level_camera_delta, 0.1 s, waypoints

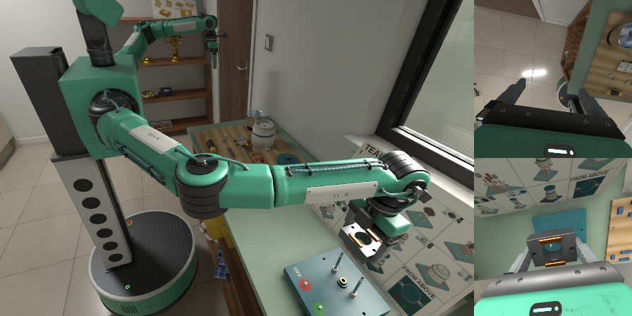R 314 481 356, -2 100 1, 35 2 -94, 84. L -137 333 1440, 0 100 0, 35 0 -94, 110. Base. Camera 647, 1 57 82, 100 -3 0

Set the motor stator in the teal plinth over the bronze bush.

R509524480499499499493 L499500501500500500500 B500500500
